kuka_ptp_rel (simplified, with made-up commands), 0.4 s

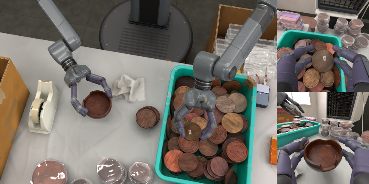R joints 74 56 -102 103 88 11 78, 770 -85 120, 65 73 -21, 74 -67 0, 94, tips 22 -57 176, 22 57 176, -22 65 175, -22 -65 175. L joints 92 56 -95 80 -112 48 -49, 852 305 200, 71 0 -71, 8 -99 8, 54, tips 22 38 175, 22 -35 175, -22 -44 176, -22 45 176. Torso joints 573. Camera 1348 177 1550, -42 -7 -91, -19 98 1

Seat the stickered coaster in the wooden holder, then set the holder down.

R: PTP_REL {A1 -0.01, A2 0.13, A3 0.22, A4 0.24, A5 0.52, A6 -0.21, A7 -0.55}
R: GRIP(95.0)
R: SET_middle({middle_x 0.0, middle_y -6.2, middle_z -1.0})
R: SET_ring({ring_x 0.0, ring_y 6.2, ring_z -1.0})
L: PTP_REL {A1 1.57, A2 -6.14, A3 -0.41, A4 -0.59, A5 7.82, A6 4.26, A7 -10.35}
L: GRIP(53.9)
